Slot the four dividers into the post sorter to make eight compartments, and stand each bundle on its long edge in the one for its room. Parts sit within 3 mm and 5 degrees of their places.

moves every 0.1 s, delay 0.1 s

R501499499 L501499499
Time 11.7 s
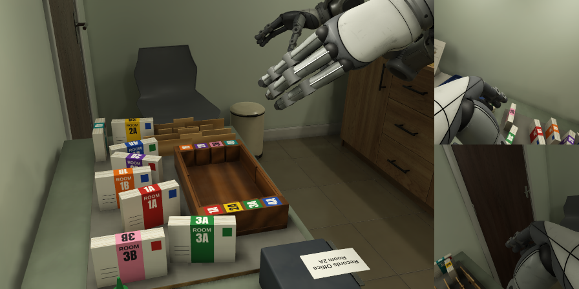C525 R540552542439565456436491576104t509490633i525612635m507613635r489613631e654572570 L527533383454567558572490569104t509510633i525388635m506387635r489387631e579511288

R501502499 L501502499
R501508499e499509500 L501509499e500510500
R501517499e499518500 L502518499e499519500
R501524499e500524499 L501525500e499524500
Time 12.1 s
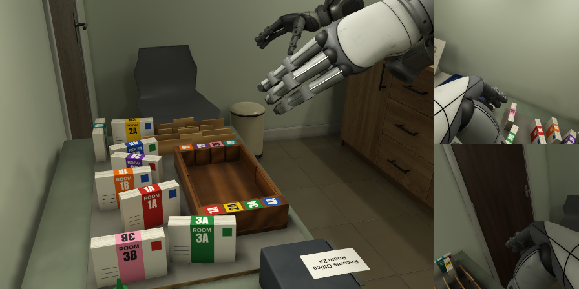C525 R540554542439565456436491576104t509490633i525612635m507613635r489613631e654573570 L527536383454567558572490569104t509510633i525388635m506387635r489387631e579512288

R501524500e501523499 L501524500e499523500
R501522500e500522500 L501522499e500523500
R502518499e498520501 L502519499e500522500
R501511499e496515503 L501512499e500517501
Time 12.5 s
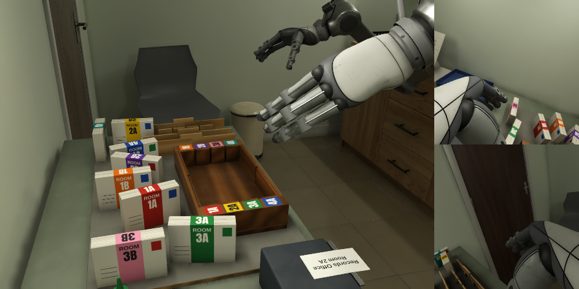C525 R540564542439565456436491576104t509490633i525612635m507613635r489613631e654583570 L527546383454567558572490569104t509510633i525388635m506387635r489387631e579521288

hold
hold
R502499499
hold
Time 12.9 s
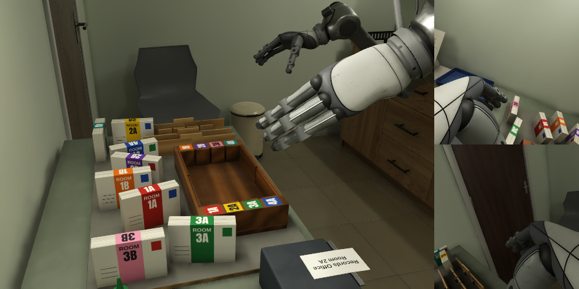C525 R540566542439565456436491576104t509490633i525612635m507613635r489613631e653587570 L527548383454567558572490569104t509510633i525388635m506387635r489387631e579525288

hold
B501497500
B504486500
B508470500
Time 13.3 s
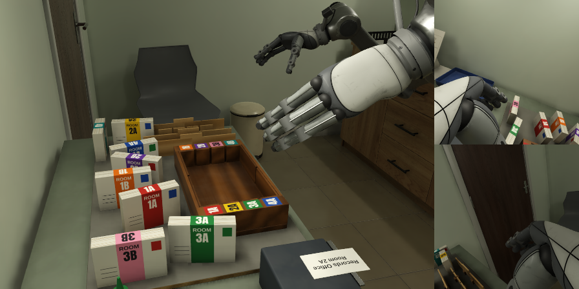C525 R540566542439565456436491576104t509490633i525612635m507613635r489613631e654587571 L527548383454567558572490569104t509510633i525388635m506387635r489387631e579526288

B511456500
B513449500
L501499504 B513450500
B511457500
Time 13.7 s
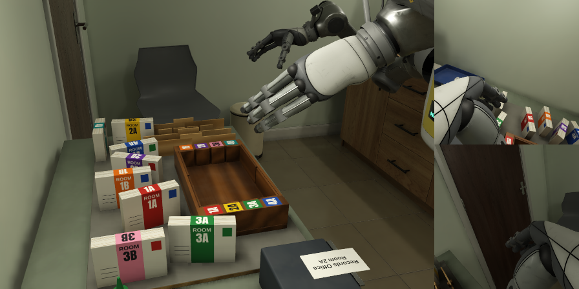C525 R534567561439565456436492576104t509490633i525612635m507613635r489613631e649587586 L522548403454568558572490569104t509510633i525388635m506387635r489387631e574526304

B508471500
hold
hold
hold
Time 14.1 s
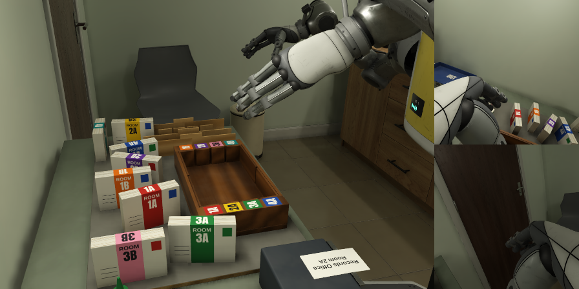C525 R532567571439565455436492576104t509490633i525612635m507613635r489613631e646587599 L519548413454568558572490569104t509510633i525388635m506387635r489387631e572526316

hold
hold
hold
hold
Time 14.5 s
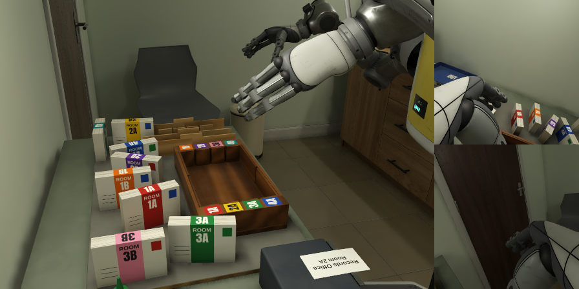C525 R532567570439565456436491576104t509490633i525612635m507613635r489613631e646587599 L519548412454567558572490569104t509510633i525388635m506387635r489387631e571526316

hold
hold
hold
hold
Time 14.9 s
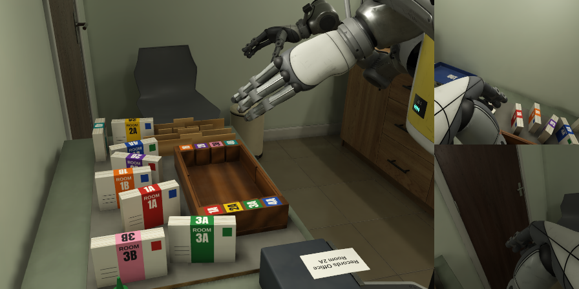C525 R532567570439565456436491576104t509490633i525612635m507613635r489613631e646587599 L519548411454567558572490569104t509510633i525388635m506387635r489387631e571526317

Ri499500500m500498500
Ri497500500m499479498r499489501
Ri494500500m498453484r499455493
Ri493500500m500442458r500437468
Rm501460454r501448444
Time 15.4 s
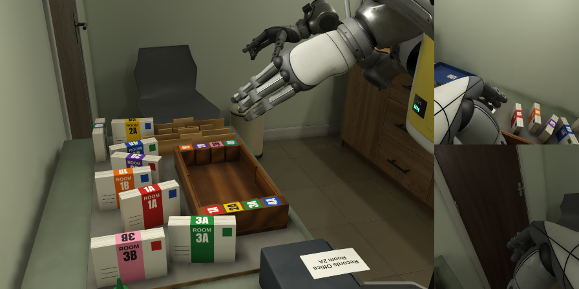C525 R532567570439565456436491576087t509490633i520612635m505575626r487580629e646587599 L519548411454567558572490569104t509510633i525388635m506387635r489387631e571526316

Rm502484468r502477451
Rm501496488
Rm500499493r500500492
Rt500502501i499500500m500500495
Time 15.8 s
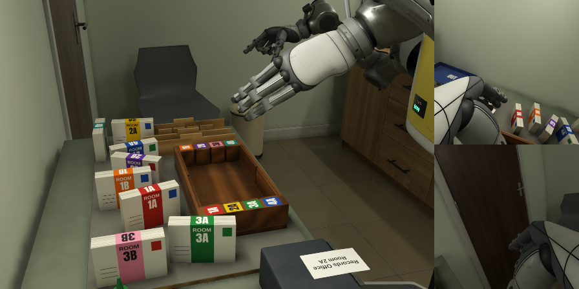C525 R532567570439565456436491576073t509490633i517611635m507547585r489543573e646587599 L519548411454567558572490569104t509510633i525388635m506387635r489387631e571526316

R498499496t501506501i500496501 L505499494
R492499492t502509501i500493501 L511499487
R489499488t502510500i500491500 L519499476
R488499487i500490499 L525499466
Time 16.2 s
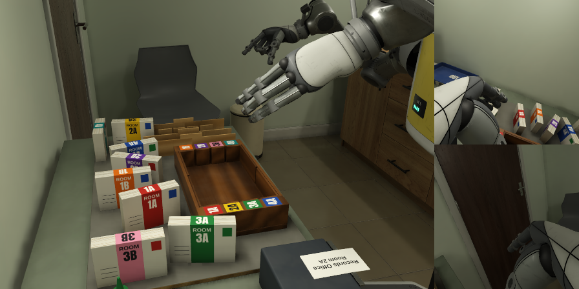C525 R529567569439565456436492576063t510496634i517604636m507547580r489543572e644586599 L522548408454567558572490569104t509510633i525388635m506387635r489387631e575525314

R488499486i500490499 L530500460
R488499487t501502499i500490500 L533500457
R489499488t501505500i500490500 L531499460
R490499491t502509500i500490500 L528499465
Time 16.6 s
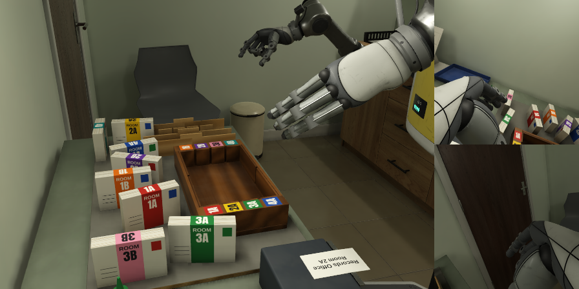C525 R524567563439565456436491576050t511503634i517591635m507547580r489543572e637584601 L534549392454567558572490569104t509510633i525388635m506387635r489387631e606518304

R491500492t502510500i500490500 L525499469e606435538
R490500491t502511500i500489500 L525500469500500499500e600428560
R489499489t502510500i500489500 L526499468e585444564
R487500488t502509500i500489500 L522497470e560478543
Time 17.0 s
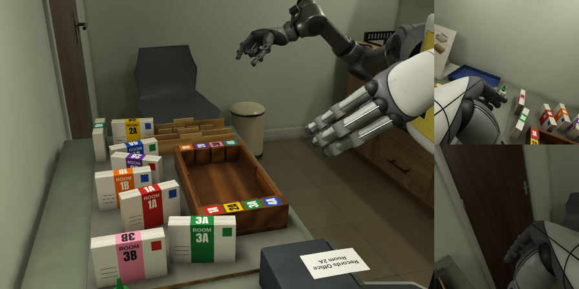C525 R520567559439566456436491576030t513516634i517578635m507547580r489543572e631581602 L544549379454568558572490569104t509510633i525388635m506387635r489387631e649493317

R487500488t501508500i500489500 L515497476501500501500e538505516
R491499490t502508500i500496500 L508500486e519511502
Rt501509500i500496500 L503501494e506506499
Rt502510500 Le500501499
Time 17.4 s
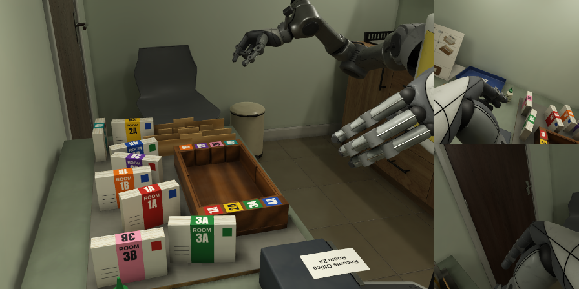C525 R515567555439566456436491576015t515526634i517567635m507547580r489543572e624579603 L549548372454567558572490569104t509510633i525388635m506387635r489387631e668489328

Rt500501500i500497500r500500499
Rt501509498i502488497m500500498r500501498
R501499499t500501500i500499500m500500501r501500500
Rt500503501i499503501m500500501
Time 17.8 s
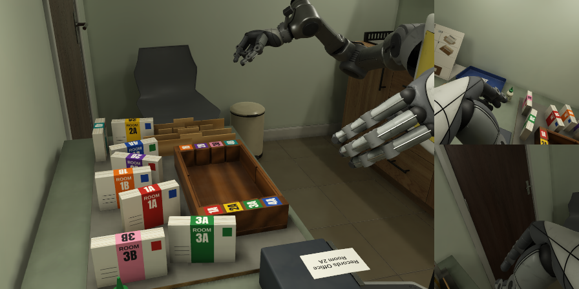C525 R515567556439565456436491576002t516535633i518559634m507547579r489544571e624579603 L549548372454567558572490569104t509510633i525388635m506387635r489387631e668490328

R501498498t499498501i499505501m500500501r500500501 L502499499e502497504
R502498499t500501500i499503500
Rt500502500i500501500 L502499499
hold
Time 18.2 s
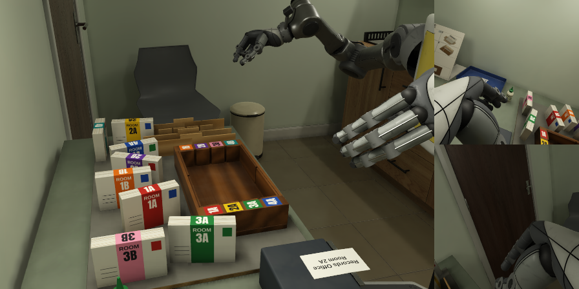C525 R515567555439566456436491576005t516535634i517564635m507547581r489544572e624579603 L550548372454567558572490569104t509510633i525388635m506387635r489387631e668489329

Rt500501500
L501500499
R501499496499499500500
R500500491498497500500
R499501485496494499500
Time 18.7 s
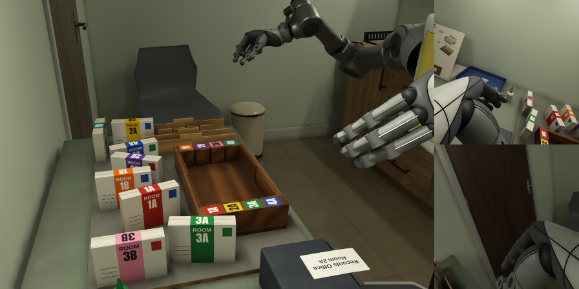C525 R515567554439565455435492576004t516536634i517565635m507547581r489544572e624579603 L550548371454567558572490569104t509510633i525388635m506387635r489387631e668489329

R499501479494491499500e495500499
R500500472492489499500e495499500
R501498466490486499500e492500499
R502497461487484499500e490500498
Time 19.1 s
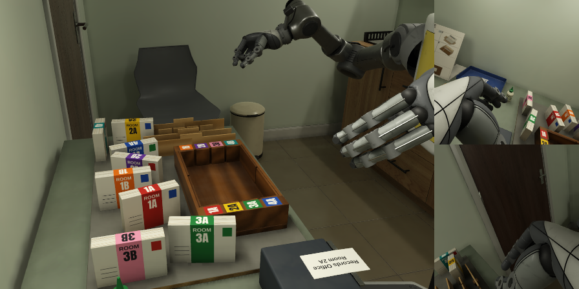C525 R515567544447561442426500567004t516536634i517565635m507547581r489544572e622579603 L550548371454567558572490569104t509510633i525388635m506387635r489387631e668489329

R502494457484483499500e490501499
R504489455482482499500e487501498
R505484454480481498500e484501498
R505478455477481498500e483500498
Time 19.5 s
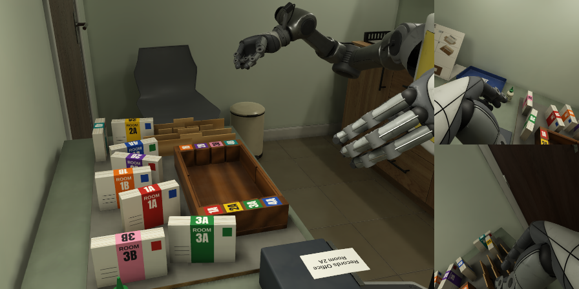C525 R517564525465546419412514546004t516536634i517565635m507547581r489544572e617579602 L550548371454567558572490569104t509510633i525388635m506387635r489387631e668489329

R503472459474482499500e483501497
R501467465471484498500e482501496
R496463472469487497500e480499496
R488461481468490496500e479499496
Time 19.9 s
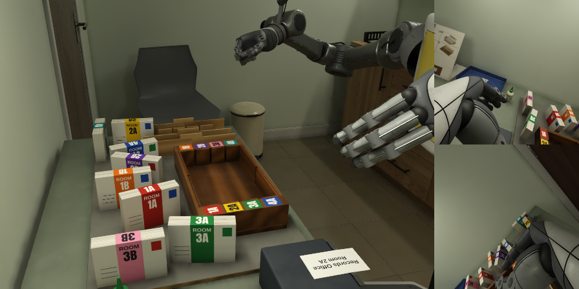C525 R518551509488514402405529516004t516536634i517565635m507547581r489544572e610578602 L550548371454567558572490569104t509510633i525388635m506387635r489387631e668489329

R479461491467495494500e478499495
R468465501466500492500e479498495
R456472511466504489500e478496495
R444482520468509486500e478495495
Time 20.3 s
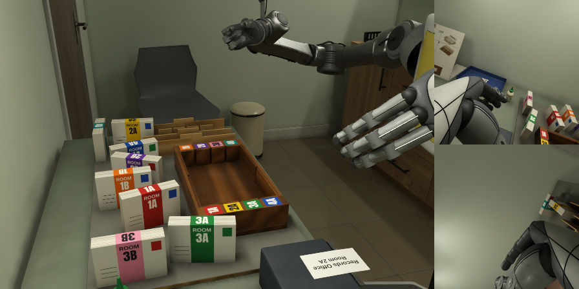C525 R508534506493469405408539494004t516536634i517565635m507547581r489544572e601577600 L550548371454567558572490569104t509510633i525388635m506387635r489387631e669489329

R435493528470514482500e476492494
R430504534471518478500e476489494
R429513538472520474500e476487494
R431517539472521471500e474485493
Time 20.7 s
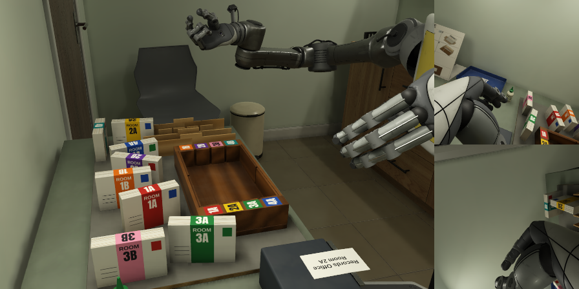C525 R480532519465439429420559490004t516536634i517565635m507547581r489544572e591574597 L550548371454567558572490569104t509510633i525388635m506387635r489387631e669489329

R437515537470521469500e472481492
R446512530467519467500e470477491
R456508521464517466500e469473490
R467505509463515464500e468470488
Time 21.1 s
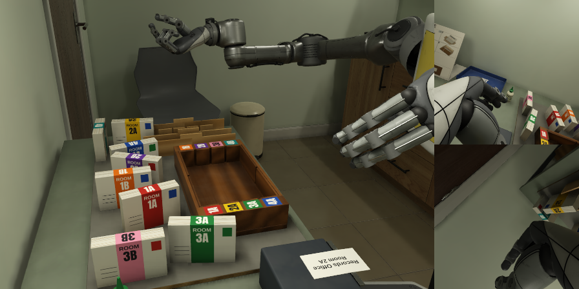C525 R453538534425441470447581476004t516536634i517565635m507547581r489544572e580568594 L550548371454567558572490569104t509510633i525388635m506387635r489387631e669489329

R478504497463513463500
R488506485465512463500
R498511478469511463500
R505516475473509462500e475468484
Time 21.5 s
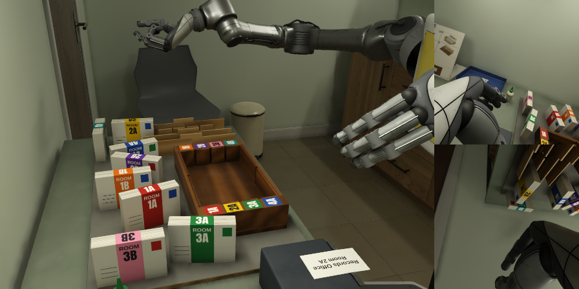C525 R443542534402481507481578440004t516536634i517565635m507547581r489544572e568557589 L550548371454567558572490569104t509510633i525388635m506387635r489387631e669489329

R511521475477508462500e477468484
R514525477481508462500e478473483
R515529480484507463500e480478481
R515531483485506465500e483481483
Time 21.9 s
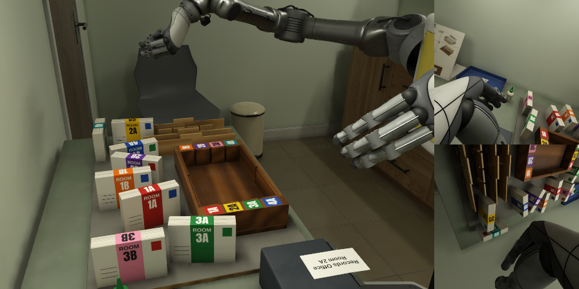C525 R448555524408537517509559419004t516536634i517565635m507547581r489544572e559545583 L550548371454567558572490569104t509510633i525388635m506387635r489387631e669489329

R514531486486505466500e483485482
R513529488487504469500e482489481
R512524489487503472500e484493482
R512520490487503475500e486494484
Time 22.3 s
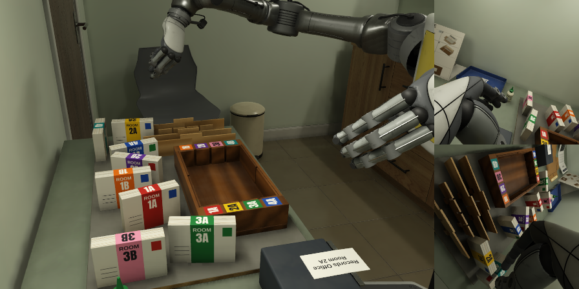C525 R454569518435576511524534409004t516536634i517565635m507547581r489544572e553539576 L550548371454567558572490569104t509510633i525388635m506387635r489387631e669489329

R511514490488503477500e488494484
R510509490489503481500e489494486
R508506490490502484500e491495487
R507502490491502486500e490496487
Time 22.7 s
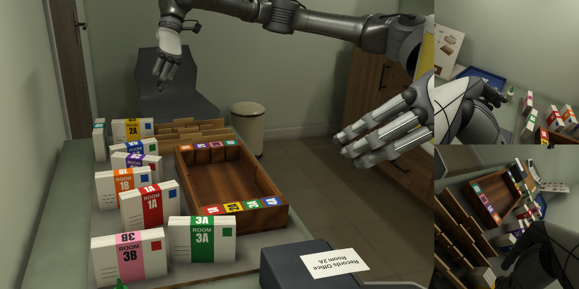C525 R459575514461592499527511404004t516536634i517565635m507547581r489544572e548536570 L550548371454567558572490569104t509510633i525388635m506387635r489387631e669490329

R506501492492501489500e491499489
R505499494494501492500e494500492
R504498495495501494500e495499493
R503498497497501496500e495497494
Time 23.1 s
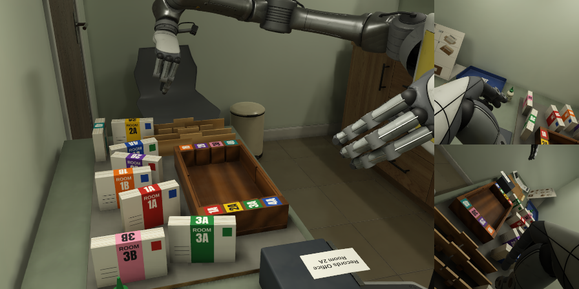C525 R462576510475596490526497404004t516536634i517565635m507547581r489544572e545535567 L550549371454567558572490569104t509510633i525388635m506387635r489387631e669488329

R503498499499500498500
R502499500
hold
hold
hold
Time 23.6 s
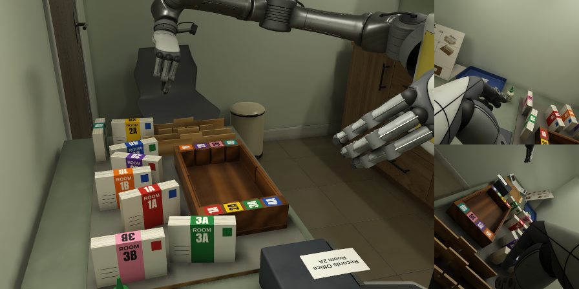C525 R462576509478597488526494404004t516536634i517565635m507547581r489544572e545534566 L550548371454567558572490569104t509510633i525388635m506387635r489387631e669489329

hold
R501499501
R501499502
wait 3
R502509501
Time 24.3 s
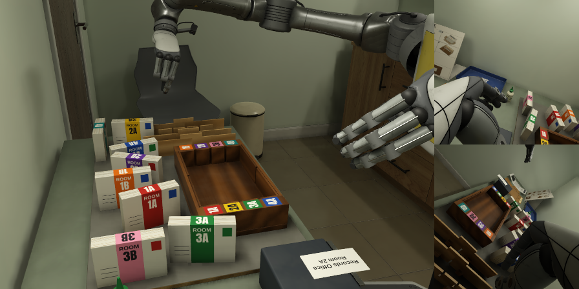C525 R462576510478597488526494404004t516536634i517565635m507547581r489544572e545534566 L550548371454567558572490569104t509510633i525388635m506387635r489387631e669489329

R502521502
R502535503499500500500
R502543503
R503546503e501522503
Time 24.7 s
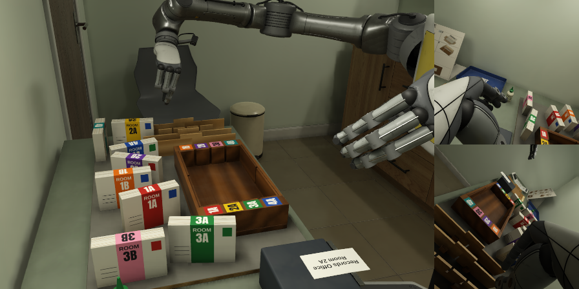C525 R463586510478597488526494404004t516536634i517565635m507547581r489544572e545538567 L550548371454567558572490569104t509510633i525388635m506387635r489387631e669489329

R503542502
R502532501
R502524500
R501517500
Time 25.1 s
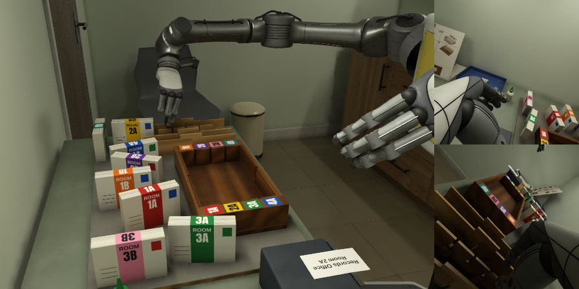C525 R463602511478597488526493404004t516536634i517565635m507547581r489544572e546547568 L550548371454567558572490569104t509510633i525388635m506387635r489387631e669489329

R501513501
R501507500
hold
hold
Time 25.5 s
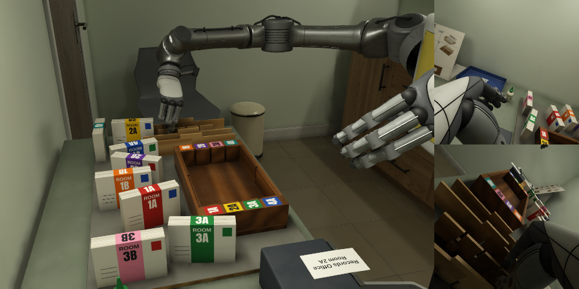C525 R463607511478597488526493404004t516536634i517565635m507547581r489544572e546550567 L550548371454567558572490569104t509510633i525388635m506387635r489387631e669489329

hold
Rt500503500i500497500
R501499501t501504500i501495500
Rt501504500
Rt501504500i501495500
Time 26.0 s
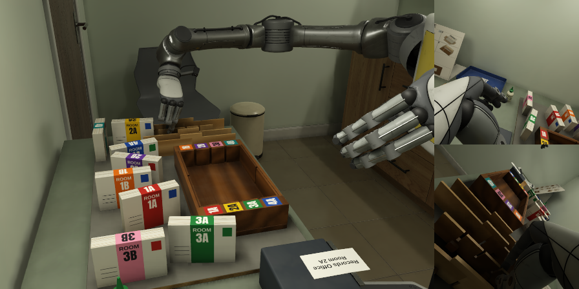C525 R463607511478597488526494404000t517539634i518561636m507547580r489544572e546550567 L550548371454567558572490569104t509510633i525388635m506387635r489387631e669489329

Rt501504500i500495500
Rt501504500i500495500
Rt501506498i501493497m500500499r500500499
R501499500t501517493i503482492m500500497r500500497
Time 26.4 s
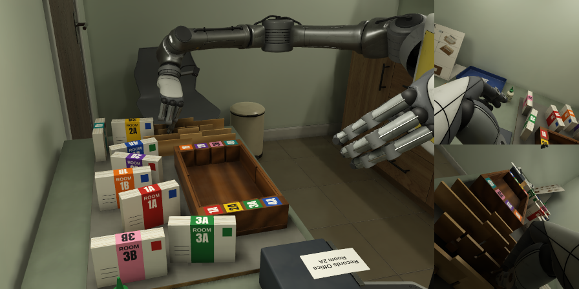C525 R463607511478597488526494404000t517541635i517558636m507547580r489544572e546550567 L550548371454567558572490569104t509510633i525388635m506387635r489387631e669489329

Rt503528487i505473486m500500496
R501497500t504532485i506474485r500500497
R501489501t504531485m500500497r500500497
R502478500t503529486m500500497r500500497
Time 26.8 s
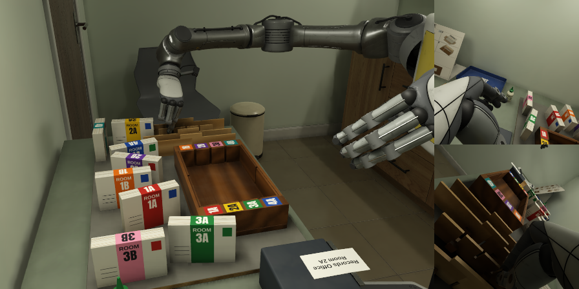C525 R463607511478597488526494404000t517543634i518556635m507547576r489544568e546550567 L550549371454567558572490569104t509510633i525388635m506387635r489387631e669489329

R504465494t503528487m500500497r500500497e500480502
R506457487t503527487i506472484m500500497r500501497
R510458475t503527487m500500497r500501497
R514465464500500499500t503527487m500500497r500501497
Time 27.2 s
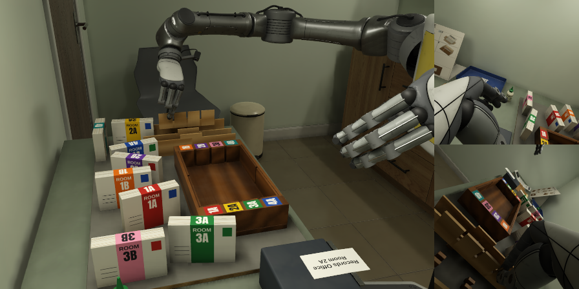C525 R465592508478597488526494404000t517543633i518557635m507547572r489544564e546543568 L550548371454567558572490569104t509510633i525388635m506387635r489387631e669489329

R517474457t503527487m500500497r500501497
R518480454499500499500t503527488m500501497e494488491
R519486452498500499500t502527488r500501499e492491489
R519489450498500499500t502527488i506471485e492492487
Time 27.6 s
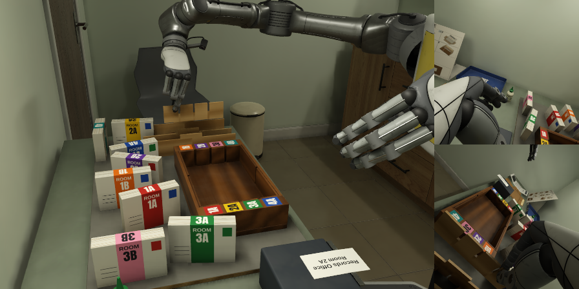C525 R471582490479597488525493404000t517544633i518557635m507548569r489546561e545538566 L550548371454567558572490569104t509510633i525388635m506387635r489387631e669489329

R520493450499500498500t502527487
R520496450t502527487r500501500
R520497450499500499500t502527487
R520499450498500499500t502527487i506471484e488499479
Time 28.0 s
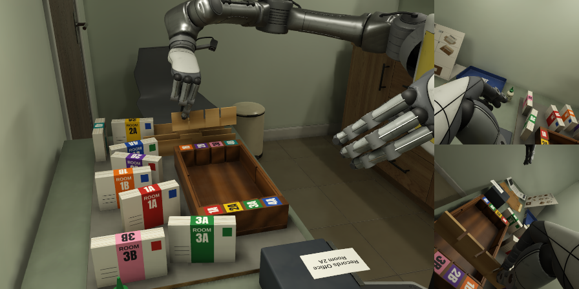C525 R479580468481597487525492404000t517544633i518557635m507548568r489547560e541535560 L550548371454567558572490569104t509510633i525388635m506387635r489387631e669489329

R520502450t502526487e488498477
R519506451t502526487e487499474
R517513456499500499500t502526487e489503476
R515517464t502527488
